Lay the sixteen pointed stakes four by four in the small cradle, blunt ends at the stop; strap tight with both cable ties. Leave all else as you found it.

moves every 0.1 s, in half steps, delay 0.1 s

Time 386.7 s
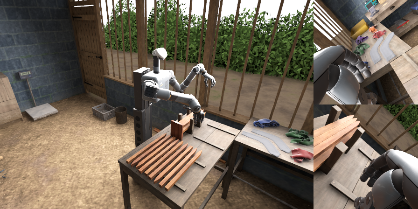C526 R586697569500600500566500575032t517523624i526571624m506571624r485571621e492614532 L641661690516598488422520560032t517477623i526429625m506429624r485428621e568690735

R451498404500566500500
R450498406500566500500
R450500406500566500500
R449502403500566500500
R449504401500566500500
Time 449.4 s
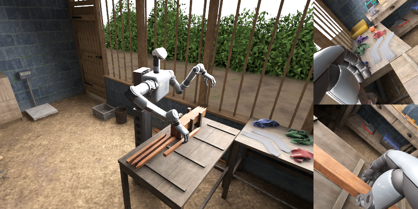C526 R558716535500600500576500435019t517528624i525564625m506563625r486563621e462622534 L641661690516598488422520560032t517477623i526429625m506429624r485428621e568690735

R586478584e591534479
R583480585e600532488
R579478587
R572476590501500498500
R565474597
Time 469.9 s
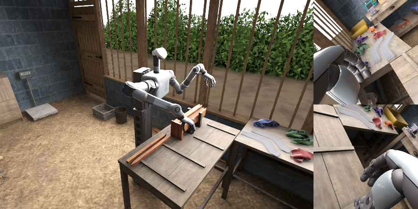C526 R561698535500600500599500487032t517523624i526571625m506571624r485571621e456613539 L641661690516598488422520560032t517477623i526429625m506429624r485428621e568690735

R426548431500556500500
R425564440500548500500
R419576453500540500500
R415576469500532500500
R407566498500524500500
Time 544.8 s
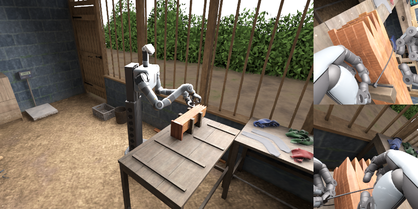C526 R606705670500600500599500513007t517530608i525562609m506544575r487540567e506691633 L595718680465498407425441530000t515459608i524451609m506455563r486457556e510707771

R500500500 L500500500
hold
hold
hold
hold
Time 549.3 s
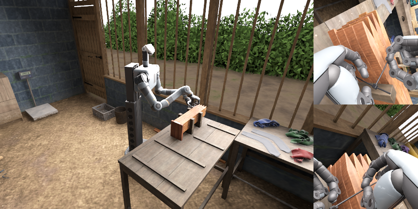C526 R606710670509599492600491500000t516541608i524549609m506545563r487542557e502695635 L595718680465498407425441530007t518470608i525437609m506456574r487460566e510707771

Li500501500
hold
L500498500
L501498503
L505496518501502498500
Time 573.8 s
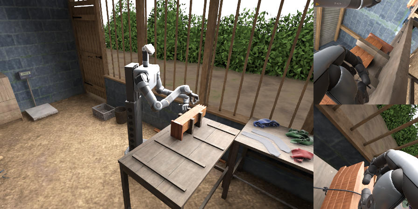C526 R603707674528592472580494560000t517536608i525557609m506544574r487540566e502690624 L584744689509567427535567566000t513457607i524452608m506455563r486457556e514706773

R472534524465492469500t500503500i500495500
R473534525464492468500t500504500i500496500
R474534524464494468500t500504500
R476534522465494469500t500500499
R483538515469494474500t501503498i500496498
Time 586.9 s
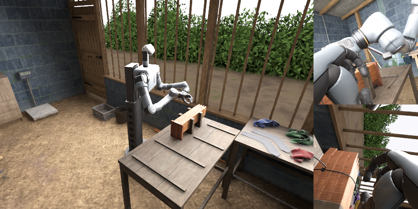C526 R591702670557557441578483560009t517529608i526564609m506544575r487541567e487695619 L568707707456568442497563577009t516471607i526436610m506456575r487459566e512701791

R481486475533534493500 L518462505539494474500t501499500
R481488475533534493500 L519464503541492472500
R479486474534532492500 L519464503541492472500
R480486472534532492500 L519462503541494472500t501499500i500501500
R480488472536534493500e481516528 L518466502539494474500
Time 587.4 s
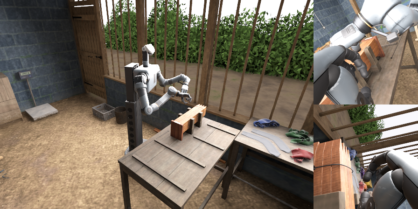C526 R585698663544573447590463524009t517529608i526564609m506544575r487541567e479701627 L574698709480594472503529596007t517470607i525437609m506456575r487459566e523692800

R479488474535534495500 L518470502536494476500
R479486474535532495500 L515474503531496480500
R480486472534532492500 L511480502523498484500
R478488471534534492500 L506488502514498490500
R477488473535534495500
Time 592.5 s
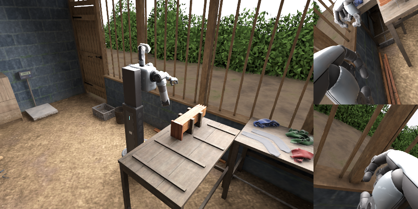C526 R558692779521594526589470534009t517529608i526564609m506544575r487541567e526707687 L501691811499600500408499538006t517470607i525438609m506456575r487459566e403681808

B440500500
B437500500
B436500500
L498500499 B438500500
B444500500
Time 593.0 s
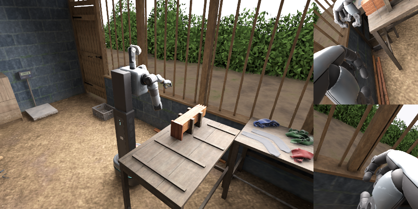C526 R536691753522594526589470534009t517529608i526564609m506544575r487541567e505707662 L479691785500600500408500538006t517470607i525438609m506456575r487459566e382681783

B450500500
B460500500
B471500500
B482500500
B493500499
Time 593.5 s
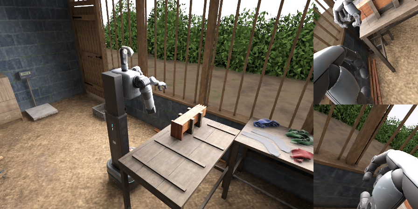C526 R521691735522594527589470534009t517529608i526564609m506544575r487541567e489707643 L464690767500600500408500538006t517470607i525438609m506456575r487459566e366681764

B500500494
B501500487
B501500477
L501498496 B500500469
L501498496 B500500461
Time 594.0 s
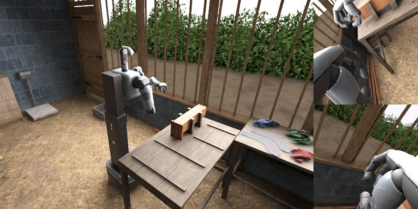C526 R525691730523594525591470530009t517529608i526564609m506544575r487541567e487707639 L469691765500600500410500543006t517470607i525438609m506456575r487459566e368681764

B500500454
R503500499 B500500447
B500500442
L501500498 B500500436
B500500431
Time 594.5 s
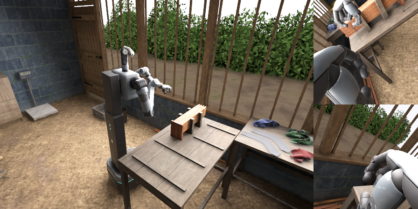C526 R536691708527594520595470512009t517529608i526564609m506544575r487541567e482707627 L488691753500600500419500559006t517470607i525438609m506456575r487459566e388681771

R499500497 B500500426
L501500498 B500500423
B500500420
B500500418
B500500417
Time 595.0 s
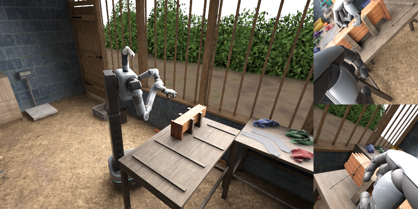C526 R545691672532594512594470485009t517529608i526564609m506544575r487541567e471707610 L512691729500600500439500580006t517470607i525438609m506456575r487459566e420681775

B500500416
B500500418
B500500419
B500500423
B500500426
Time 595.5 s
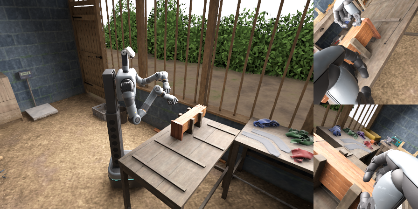C526 R543691633534594502585470457009t517529608i526564609m506544575r487541567e453707596 L529691696500600500467500594006t517470607i525438609m506456575r487459566e456681769

B500500430
B500500434
B500500440
B500500447
L499498502 B500500453
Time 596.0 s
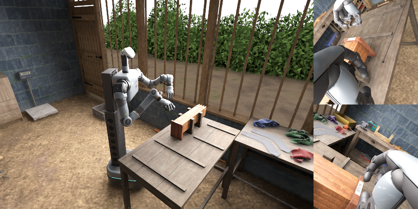C526 R532691602533594493571470437009t517529608i526564609m506544575r487541567e435707589 L534691667500600501491499600006t517470607i525438609m506456575r487459566e482681755

B500500460
B500500468
R501500503 B500500477
L501500503 B500500485
B500500493
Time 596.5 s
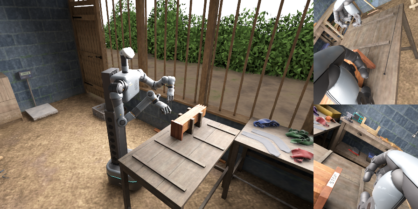C526 R524691588532594489563470428009t517529608i526564609m506544575r487541567e425707587 L534691653500600501504499600006t517470607i525438609m506456575r487459566e495681745

hold
L499500502
hold
R500500500 L500500500
hold
hold
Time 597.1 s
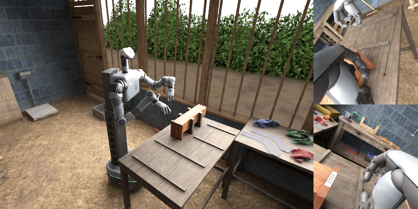C526 R524691588532594489562470428009t517529608i526564609m506544575r487541567e424707587 L534691652500600500505500600006t517470607i525438609m506456575r487459566e496681744

L503502517
L507502536
L511504558
L514506577
L517506589
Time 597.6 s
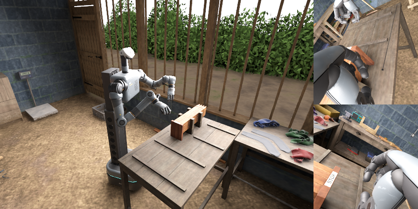C526 R524691588532594489562470428009t517529608i526564609m506544575r487541567e424707587 L536691662500600500505500600006t517470607i525438609m506456575r487459566e492681749

L519506594
L516508588
L515506575
L513504557500500500500e476502510
L508504539
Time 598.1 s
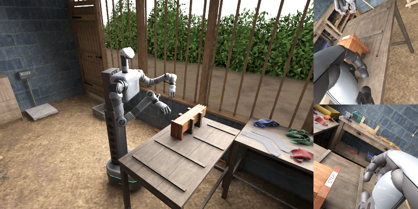C526 R524691588532594489562470428009t517529608i526564609m506544575r487541567e424707587 L541693685500600500505500600006t517470607i525438609m506456575r487459566e481678759

L504502519
hold
hold
hold
hold
L500500500
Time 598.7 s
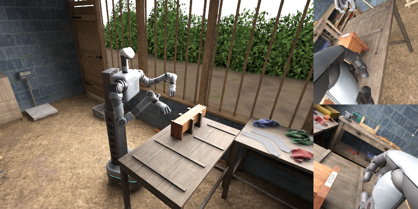C526 R524691588532594489562470428009t517529608i526564609m506544575r487541567e424707587 L541693688500600500505500600006t517470607i525438609m506456575r487459566e478679759

R504498505501498498500
R510496517504496498500e512496489
R522492532507492497500e527492477
R531490547511486498500e538486468
R535488562514482497500e548480460
R536488572514480500500e558472452
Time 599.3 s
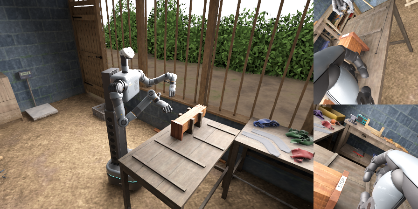C526 R528690595534594495566472430009t517529608i526564609m506544575r487541567e430705583 L541693688500600500505500600006t517470607i525438609m506456575r487459566e478679759

R534490578515478503500e568462449
R530494578514480507500e573452445
R524500572511482512500e577438443
R516504559506488516500e577426443
R510508543504494519500e573416445
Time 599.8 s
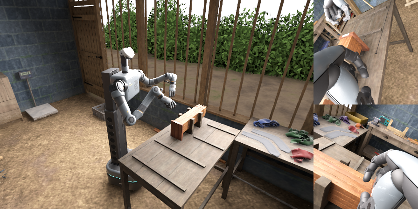C526 R537688616529595512579483441009t517529608i526564609m506544575r487541567e448694569 L541693689500600500505500600006t517470607i525438609m506456575r487459566e478679759

R507512522500500522500e568410449
R503510502497508522500e560404454
R501506484495514521500e550402461
R501500469492518519500e540404466
R500496461492522516500e531410475
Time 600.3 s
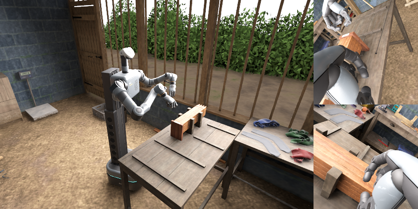C526 R538691621511599510579497438009t517529608i526564609m506544575r487541567e466669556 L541693689500600500505500600006t517470607i525438609m506456575r487459566e478679759

R499492458491522513500e524418482
R498490460492520512500e516430487
R499488466493518507500e511444491
R498490474495514504500e508460496
R498494484498508503500e504476498
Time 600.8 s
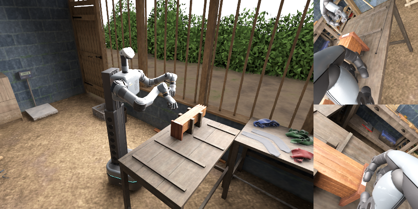C526 R537689610501600501565500424009t517529608i526564609m506544575r487541567e471649551 L541693688500600500505500600006t517470607i525438609m506456575r487459566e478679759

hold
hold
R499500502500500500500
hold
R499502502
R492516509e503494502
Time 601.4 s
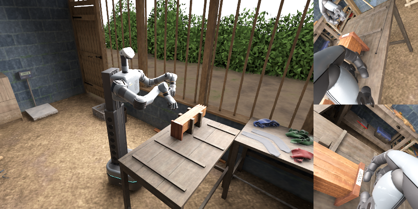C526 R537688608500600500562500422009t517529608i526564609m506544575r487541567e472645551 L541693689500600500505500600006t517470607i525438609m506456575r487459566e478679759

R482536517e507488504
R472562524e508486506
R464584529e508506510
R470602523e504536515
R483616515e500550514
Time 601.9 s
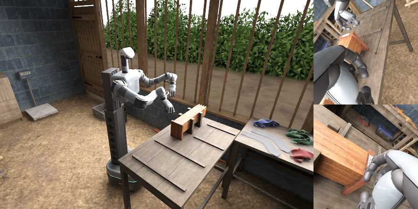C526 R530704614500600500562500422009t517529608i526564609m506544575r487541567e473645552 L541693689500600500505500600006t517470607i525438609m506456575r487459566e478679759

R492622504e499552519
R498620499e497552519
R501614498e495552521
R502604497e490556522
R502582497
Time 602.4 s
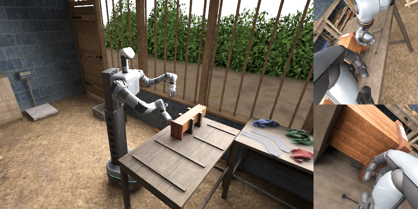C526 R529736615500600500562500422009t517529608i526564609m506544575r487541567e473658557 L541693688500600500505500600006t517470607i525438609m506456575r487459566e478679759

R499556497
R500528500
hold
R501500498
hold
hold
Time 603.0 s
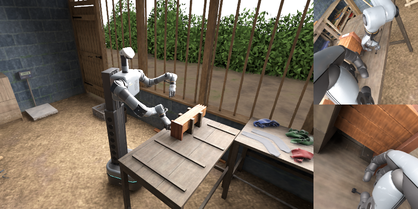C526 R529747614500600500562500422009t517529608i526564609m506544575r487541567e471666561 L541693689500600500505500600006t517470607i525438609m506456575r487459566e478679759

hold
R500502500
R502506501
R502510504
R502510504
R503510502
R503510499
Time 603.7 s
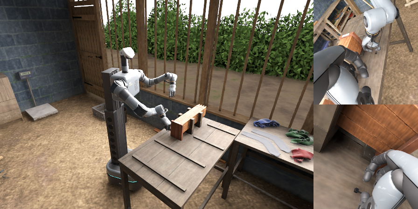C526 R530748615500600500562500422009t517529608i526564609m506544575r487541567e471667562 L541693689500600500505500600006t517470607i525438609m506456575r487459566e478679759

R502510501
R503510502
R503510502
R503510502
R502510501
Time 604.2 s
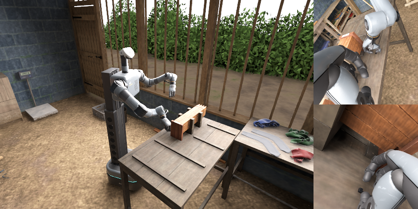C526 R531751615500600500562500422009t517529608i526564609m506544575r487541567e472668563 L541693689500600500505500600006t517470607i525438609m506456575r487459566e478679759

R500510500
R500508500
R500508500
R500508500
R500500500
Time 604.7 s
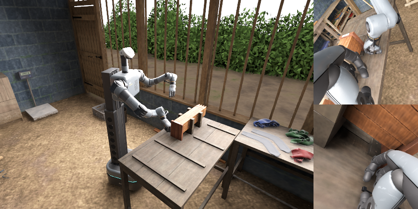C526 R531754615500600500562500422009t517529607i525564609m506544575r487541567e471669564 L541693689500600500505500600006t517470607i525438609m506456575r487459566e478679759

Rt501500500
hold
hold
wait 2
Rt500502500i500498500
R498500499t500505500i500495500
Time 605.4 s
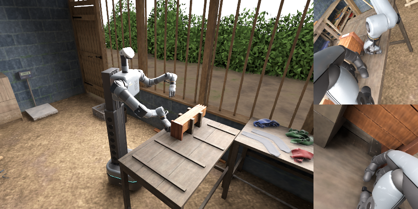C526 R531754615500600500562500422009t518529607i525564609m506544575r487541567e471670564 L541693689500600500505500600006t517470607i525438609m506456575r487459566e478679759

hold
Ri500495500
Ri500495500
Rt500502500i500495500
Rt500502500i500495500
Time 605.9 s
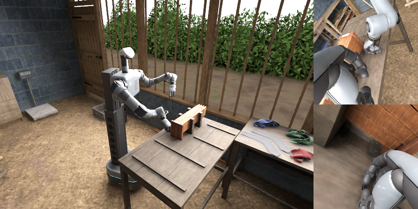C526 R531754615500600500562500422000t518534607i525556609m506544575r487541567e471670564 L541693689500600500505500600006t517470607i525438609m506456575r487459566e478679759

Rt500503500i500495500
Rt500500499i500499499
R500502500t500503498i500498497m500500497r500500497
hold
Rt501504499i500496499m500500497r500500497
